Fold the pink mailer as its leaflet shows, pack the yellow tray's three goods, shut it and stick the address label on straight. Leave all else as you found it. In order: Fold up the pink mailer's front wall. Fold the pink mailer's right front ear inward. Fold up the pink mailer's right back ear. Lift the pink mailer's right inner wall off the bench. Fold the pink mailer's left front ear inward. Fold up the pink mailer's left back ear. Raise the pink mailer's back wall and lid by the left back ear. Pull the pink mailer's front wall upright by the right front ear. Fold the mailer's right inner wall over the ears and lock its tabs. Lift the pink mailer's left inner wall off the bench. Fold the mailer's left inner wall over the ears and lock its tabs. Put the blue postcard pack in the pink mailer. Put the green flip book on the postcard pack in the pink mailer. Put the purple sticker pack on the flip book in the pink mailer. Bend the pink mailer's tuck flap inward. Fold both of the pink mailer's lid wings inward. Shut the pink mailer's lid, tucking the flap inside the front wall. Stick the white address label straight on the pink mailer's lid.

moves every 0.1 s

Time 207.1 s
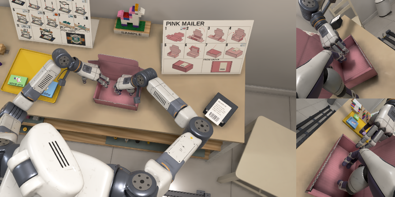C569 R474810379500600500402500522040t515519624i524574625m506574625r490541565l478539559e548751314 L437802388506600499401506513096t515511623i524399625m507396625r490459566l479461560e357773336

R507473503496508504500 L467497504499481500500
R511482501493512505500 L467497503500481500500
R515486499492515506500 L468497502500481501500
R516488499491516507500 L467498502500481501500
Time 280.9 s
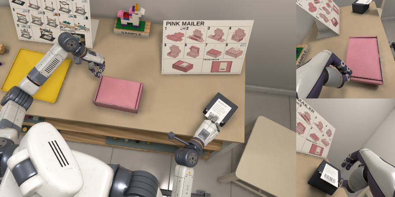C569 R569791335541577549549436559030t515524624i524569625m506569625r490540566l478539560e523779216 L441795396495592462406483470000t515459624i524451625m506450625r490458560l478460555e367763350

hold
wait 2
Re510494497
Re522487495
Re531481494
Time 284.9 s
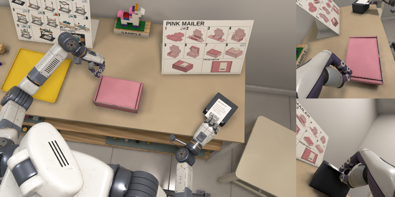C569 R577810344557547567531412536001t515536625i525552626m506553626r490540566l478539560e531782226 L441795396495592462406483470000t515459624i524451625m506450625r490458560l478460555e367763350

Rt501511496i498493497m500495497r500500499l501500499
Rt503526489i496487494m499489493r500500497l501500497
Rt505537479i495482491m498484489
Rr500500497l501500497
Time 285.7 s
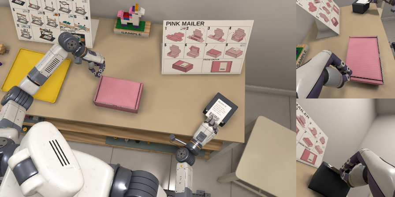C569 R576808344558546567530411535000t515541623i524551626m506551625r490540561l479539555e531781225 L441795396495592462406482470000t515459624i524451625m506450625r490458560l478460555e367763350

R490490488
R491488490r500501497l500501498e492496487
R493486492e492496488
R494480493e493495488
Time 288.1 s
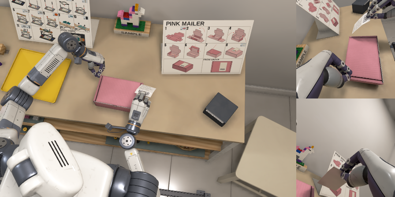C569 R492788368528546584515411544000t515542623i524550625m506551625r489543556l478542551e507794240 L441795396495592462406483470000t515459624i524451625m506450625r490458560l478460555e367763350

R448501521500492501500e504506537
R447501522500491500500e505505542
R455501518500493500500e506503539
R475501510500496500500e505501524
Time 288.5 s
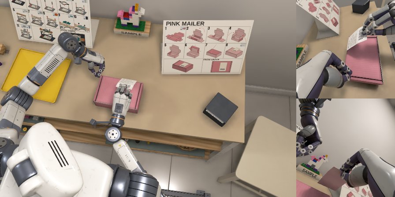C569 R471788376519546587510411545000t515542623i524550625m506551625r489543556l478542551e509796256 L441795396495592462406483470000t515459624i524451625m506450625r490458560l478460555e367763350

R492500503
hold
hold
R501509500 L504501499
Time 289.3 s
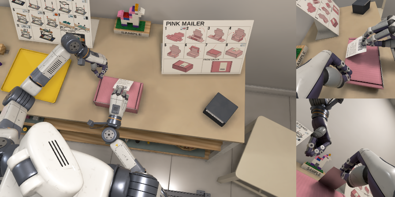C569 R469795375520546586510411545000t515542623i524550625m506551625r489543556l478542551e509796257 L445796394495592462406483469000t515459624i524451625m506450625r490458560l478460555e369764350

R498516488 L511502496
R498517490 L510502496
R498517491 L510502497
R498518492 L510503496500499500500
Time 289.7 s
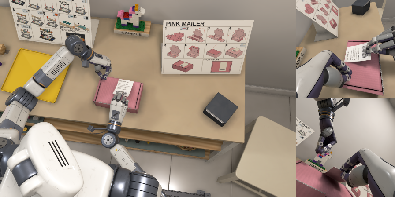C569 R468802371519546586510411545000t515542623i524550625m506551625r489543556l478542551e510796254 L449797393495593462406483469000t515459624i524451625m506450625r490458560l478460555e371765350

R498517493 L510503496
R499512496 L506502497
hold
hold
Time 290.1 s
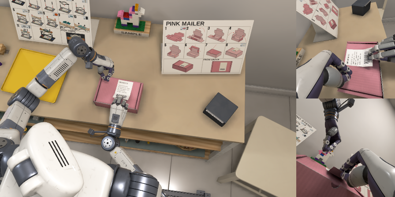C569 R468807369519546586510411545000t515542623i524550625m506551625r489543556l478542551e510795254 L452797392495592462407483468000t515459624i524451625m506450625r490458560l478460555e373765349

L500500500
hold
Rt502516493i497490496m499491495 L510504498
R500499501t499500500i500499500m500499500 L528512493
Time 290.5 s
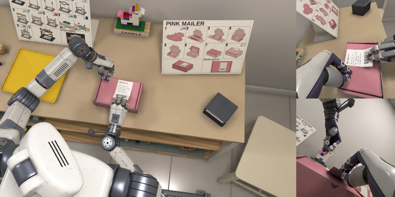C569 R468807369520546586510411545000t515541623i524550625m506551625r489543556l478542551e510795254 L453798392496593462407483468000t515459624i524451625m506450625r490458560l478460555e374766349

R500498501t500498500i500502500m500502500 L542518488
R501498501t500496500i501507501m500504500 L546521487
R501498501t500492500i501512500m500510500r500499502l500499501 L537520490
Rt500489500i500513500r501497503l501498505 L522518494
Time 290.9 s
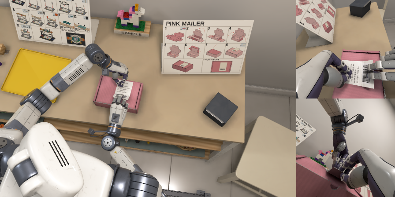C569 R468806369519546586510411545004t515537623i524556626m506556625r489542556l478542551e510795254 L469805387495592462407482469000t515458624i524450626m506450625r490458560l478460555e386768349

R500498501t500490501i499506499r500498506l500499503 L508516498
R500498501t500492501r500499504l501499505 L502516499
R500498501r500500503l501499504 L500517500
R500499501r500500502 L498521500
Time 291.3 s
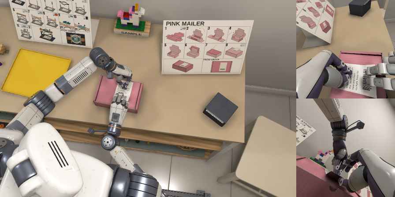C569 R468805370520546587510411545022t515525624i523563625m506562625r490540562l478540557e510795254 L473810387496593463407484469000t515460624i524451625m505455621r490458560l478460555e389769348

R500499502t500501500r500500502l501499502 L496522500
R500500502t500503500r500500502 Lt501483494i498507497m500502501
Rt500504500r500500502l500500501 Lt503469486i496514493m499508497l501500499
Rt500505500r500500502 Lt505462479i495517491m499511494r500499498l500499498
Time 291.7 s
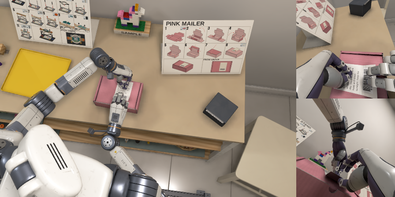C569 R468805370520546587510411545022t515525625i523563625m506562625r490540564l479539559e510795254 L473810387496593463407484468000t517460624i522452625m505457621r490458560l478460555e389769348

hold
R500501502t500505499 Lt505463479r500499497l500499498
R499501497 Li497517491l500499498
R499501491t501504499 Lm500504497r499499498
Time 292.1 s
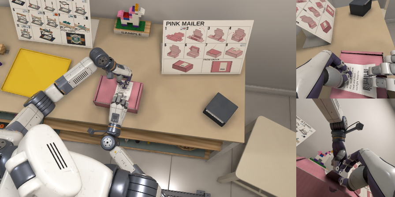C569 R468805369520546587510411545020t514527625i523563625m506562625r490540566l478539559e510795254 L472810387497593463407484468000t517458624i522452625m505463617r490457557l478458552e389769348

R498500487
R497499485t500506498 Li495516491m500501500
R495498482t499506498 Lr500500499
R498501487t500501500 Lt503465480
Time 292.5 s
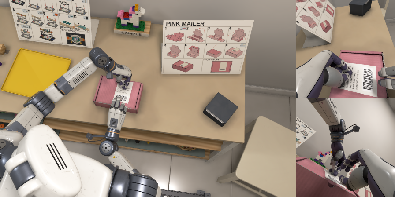C569 R466804362519546587510411545015t515532624i523563625m506562625r490540566l478539559e511795249 L472810387496593463407484468000t517456623i525451625m505465617r490457556l478458551e389769348

R500501496 Lm500501499
R502502501
R502502503499500500500
hold
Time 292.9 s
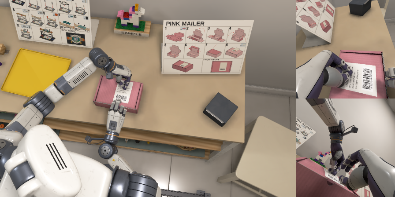C569 R466804360520546587510411545016t515531624i523563625m506562625r490540566l478539559e511795248 L472810387496593463407484468000t517455622i525451625m505465617r490457556l478458551e389769348

R502502504
R503502500497497501500
R505503492492493501500 L499520499
R506505486487489500500 L500519499
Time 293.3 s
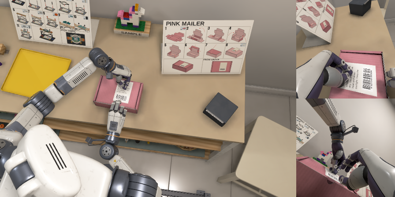C569 R466805359516550585508414550016t515531624i523563625m506562625r490540566l478539559e514794245 L472810387496593463407484468000t517455622i525451625m505464617r490457556l478458551e389769348

R506507486486487500500 L500518499
R505510489486487501500 L500517499
R505515492486487501500 L500516499
R506518495486488501500 L500515499
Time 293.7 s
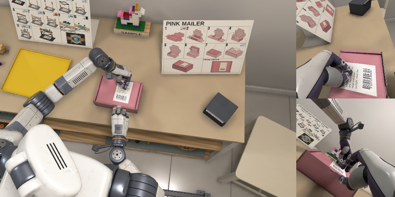C569 R467809352501566575498425566016t515531624i523563625m506562625r490540566l478539559e524790239 L472810387496593463407483468000t517455622i525451625m505464617r490457556l478458551e388769348

R506520495487488500500
R505518497488489500500 L500514499
R504515501490491501500 L500513499
R504511506494494501500 L500512500t504469482
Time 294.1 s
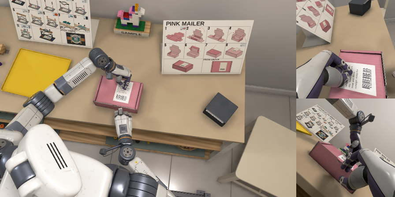C569 R468816350491577563487436576016t515531624i523562625m506562625r490540566l478539559e533786242 L471810386496593463407483468000t516454622i525451625m505464617r490457556l478458551e388769347

R504509511 L500511500
R504506510 L499511495
R503503507499500500500 L498511488
L497511482
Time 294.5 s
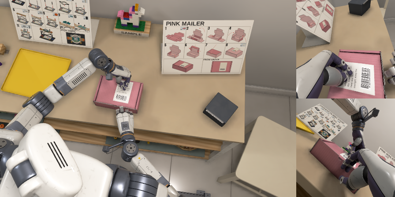C569 R469818353489578561486438577016t515531624i523562625m506562625r490540566l478539559e535786245 L471810385496593463407483468000t515447620i524453624m505462618r490457556l478458551e387770347

L496511478t505477486i494514493
L495511476
Rm500501500 L494510476m499505497
L493510477
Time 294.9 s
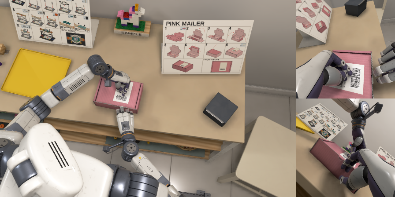C569 R469818353489579561486438577016t515531624i523562625m506562625r490540566l478539559e535786245 L470811378497593463407484468000t516444618i524453624m505461619r490457556l478458551e383774343

Rm500502501 L493510477
L493510477
L494510477
L494510482
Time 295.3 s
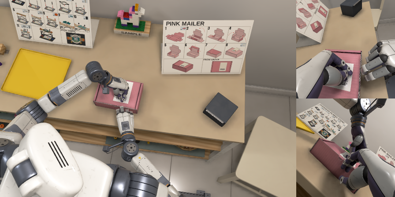C569 R469818353489579561486438577016t515531624i523562625m506562625r490540566l478539559e535786245 L469811370497593463407484468000t516444618i524453624m505461619r490457556l478458551e378777339

L495509489
L497509494t504481488
hold
Rm500502501
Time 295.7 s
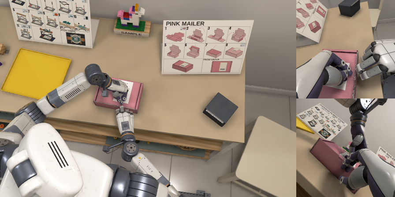C569 R469818353489579561486438577016t515531624i523562625m506562625r490540566l478539559e535786245 L468811367497593463407484468000t516444618i525453624m505461619r490457556l478458551e377777338

hold
hold
R500502502
R500502503
Lt504482488i495514493m499503497
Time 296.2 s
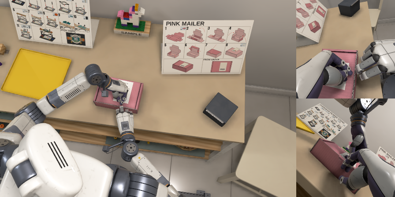C569 R469818353489578561486438577016t515531624i523562625m506562626r490540566l478539559e535786245 L468811367497593463407484468000t516444618i524453624m505462618r490457556l478458551e377777338

Rm500502500 Li495514494
R501502502 Lt505483489i496515494m498502497
Lt505489494i498512495m500498500r500499498l500499498
Lt505495498i502507497m499493503
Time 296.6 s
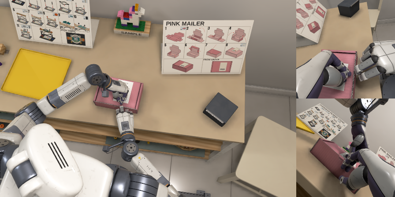C569 R469818353489578561486438577016t515531624i523562625m506563625r490540566l478539559e535786245 L468811366497593463406484468000t513447619i520453624m504464614r490456555l478457550e377777338

R500501501t500493500i500506500m500509500 L496507501t505499501i504504499m500490504
R499499495t500483500i500517500m500521499 L497495501t504507503i504498500m499483506r500501501l500501501
R500495489m500524499 L496481501t501523507i502487503m498477506r500502504l501502504
R511488486e516489490 L483474504t500532507i503479504m499473505r500503508l502504507
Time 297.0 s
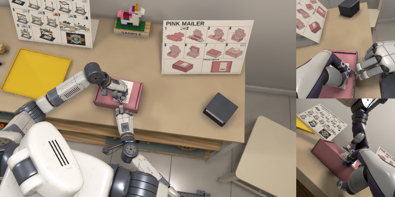C569 R469817350489579561486438577049t515517624i524578625m506583624r490540566l478539559e535785243 L467807367496593462407483468000t515454622i526449626m503445620r490458557l478459552e377777339

R523483487m500509500e527481491 L467476507t500531506i503482503m499477504l501502505
R531481489m500497501e532476491 L458481508t500517502i501489501m501487502
R532481490m500493501e531474490 L457481509i500490500m501496501r500500502l500500502
R532481491e530473490 L458482509t500500499i500493500m502500502r500500502
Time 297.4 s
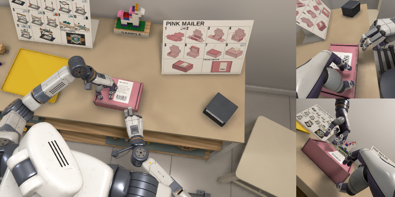C569 R481809346489579561485438577051t515514624i524579625m506582625r490540566l478539559e547777239 L450798370496593463407483468031t515478626i527436629m504428623r490459563l478460557e365773340

R533481490e529470489 L458482509i500491499r500500502l500500502
R533481490e528467489 L458482509t500499499i499494499m501502501r500500502l500500502
R531482490e526467490 L460483508i499494498r500500502
R519488494e516478494 L474489505t500499500i498498498
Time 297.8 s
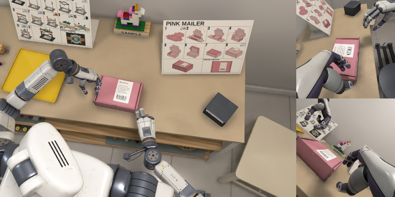C569 R494802342489579561485438577050t515514624i524579625m506580625r490540566l478539559e559764235 L434791373496593463407483468033t516477625i526429627m505430625r490459565l478461559e353769339

R507496498e506492498 Li499501498m501501500
hold
Lt499499499i499501499
Lm500501501
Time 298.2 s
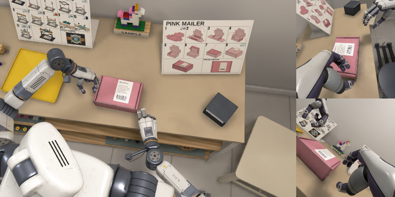C569 R495801342489579561486438577050t515514624i524579625m506580625r490540566l478539559e560761235 L433791374495593462407483468030t515476624i524431625m506431625r490459566l478460559e351768338

L500500500
hold
R499500499 L499500500
hold
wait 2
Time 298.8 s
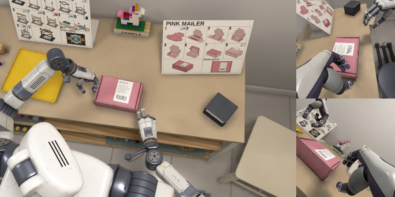C569 R495801342489579561486438577050t515514624i524579625m506580625r490540566l478539559e560762235 L433791374496593462407483468030t515476624i524431625m506431626r490459566l478460559e351768338

hold
hold
hold
hold
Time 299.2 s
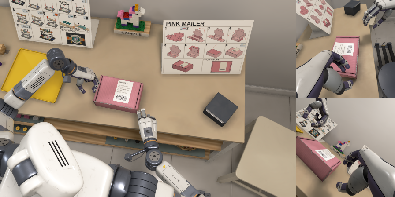C569 R495801342489579561486438577050t515514624i524579625m506580625r490540566l478539559e560762235 L433791374495593462407483468030t515476624i524431625m506431626r490459566l478460559e351768338

hold
hold
hold
hold
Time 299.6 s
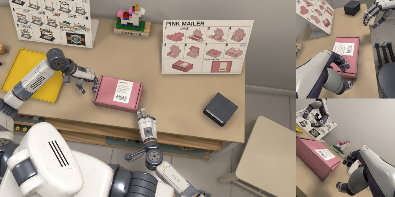C569 R495801342489579561486438577050t515514624i524579625m506580625r490540566l478539559e560762235 L433791373495593462407483468030t515476624i524431625m506431626r490459566l478460559e351768338

done
